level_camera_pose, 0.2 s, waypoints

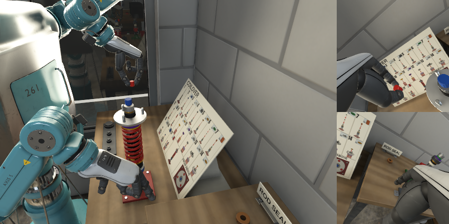R -95 409 328, 2 99 13, 99 0 -16, 72, tips 15 -12 123, 16 105 124, 6 44 74. L -111 261 621, 3 100 -5, -92 1 -40, 2, tips 16 -34 124, 16 -57 125, 7 -44 63. Base. Camera 1329, 0 51 86, 100 0 0
R476602332502599513599500484072t500500500i500500500m500500500 L472565405503600495408501460002t500500500i500500500m500500500 B500500500

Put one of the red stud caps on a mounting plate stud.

R476602332502599514599500484072 L468564394502600495408500461000t501488496i502511496
